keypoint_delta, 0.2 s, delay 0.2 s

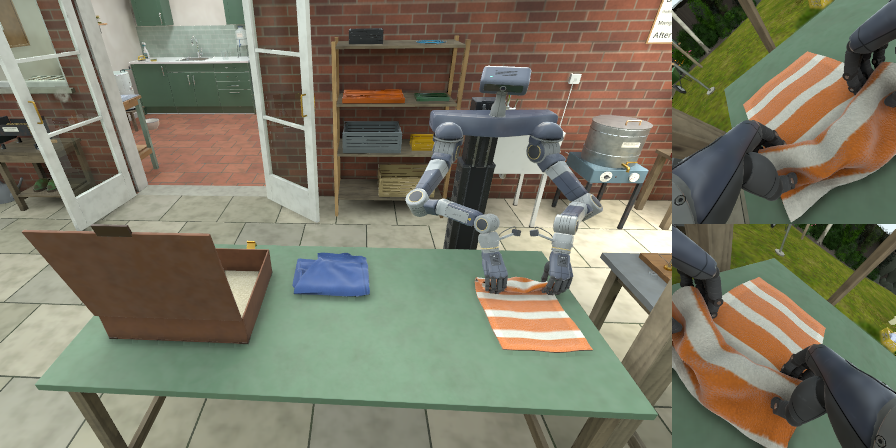R 574 906 1034, 11 99 11, 6 11 -99, 25, tips 15 27 124, 21 67 125, 4 67 125, -12 68 122, -28 69 109. L 750 907 1026, -9 99 13, 18 -11 98, 23, tips 15 -28 125, 21 -66 125, 4 -66 125, -12 -66 122, -28 -68 110. Base. Camera 1744, -1 52 85, 100 2 0

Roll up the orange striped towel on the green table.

R502499515496511460497492444t500497500i500503500m500503500r500504500l500504500 L501499515499510459496491441t500504499i500497500m500497500r500496500l500495500
